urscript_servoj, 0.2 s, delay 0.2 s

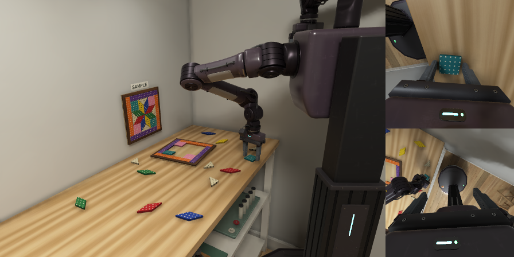R joints 164 11 -108 108 -57 68 -164, 306 27 471, 0 0 -100, 0 -100 0, 110. L joints 59 72 -101 132 -64 -33 99, 244 243 18, 0 0 -100, 70 71 0, 59. Torso joints 765. Base. Camera -807 433 528, 94 8 -33, 7 -100 -4
servoj([2.8665, 0.1979, -1.8932, 1.8923, -0.9885, 1.1799, -2.8572]) # right
rq_move(0) # right
servoj([1.0371, 1.2514, -1.7634, 2.3106, -1.1209, -0.5790, 1.7304]) # left
rq_move(118) # left
set_torso([0.765])
set_base([0.000, 0.000, 0.0000])

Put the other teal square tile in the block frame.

servoj([2.8663, 0.1969, -1.8936, 1.8913, -0.9884, 1.1801, -2.8575]) # right
servoj([1.0352, 1.2555, -1.7637, 2.3087, -1.1155, -0.5762, 1.7218]) # left
rq_move(166) # left
set_base([0.000, 0.000, 0.0002])
